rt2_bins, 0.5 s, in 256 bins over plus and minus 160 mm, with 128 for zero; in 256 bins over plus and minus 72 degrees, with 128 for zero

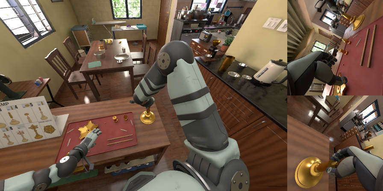R 485 -262 999, 0 0 -100, 64 -77 0, 21, tips 13 21 104, 20 55 105, 5 55 105, -8 34 53. L 447 112 951, 40 -10 -91, -63 69 -36, 52, tips 13 -7 105, 18 -72 105, 3 -72 105, -10 -72 102. Base. Head -27 46. Camera 126 -36 1548, 62 -32 -72, -46 -89 0

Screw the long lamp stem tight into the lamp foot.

0 128 128 127 128 128 95 240 129 132 125 128 126 127 128 126 127 128 128 126 128 128 128 128 128 128 89 128 128 128 128 128 128 128 128 128 128 128 128 128 128 128 128 128
